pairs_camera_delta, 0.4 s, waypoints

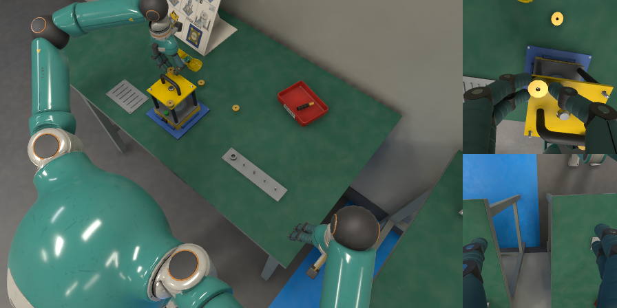R 202 223 740, 2 44 90, -76 -57 30, 126, tips 0 -75 146, 12 74 147, -12 74 147. L -192 -272 1061, 3 45 89, 82 51 -28, 20, tips 0 19 145, 12 -18 146, -12 -19 146. Base. Camera 968, -2 -46 -89

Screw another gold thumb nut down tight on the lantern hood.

R: position x=+0 y=+0 z=+0 rotation rx=-0.6 ry=+0.1 rz=+0.0 index index_x=+0 index_y=+0 index_z=+0 | L: position x=+0 y=-2 z=+0 rotation rx=-1.8 ry=-23.3 rz=-45.7 grip=+2 thumb thumb_x=+0 thumb_y=+1 thumb_z=+0 index index_x=+0 index_y=-1 index_z=+0 middle middle_x=+0 middle_y=-1 middle_z=+0 | base forward=+0 left=+0 turn_left=+0.0
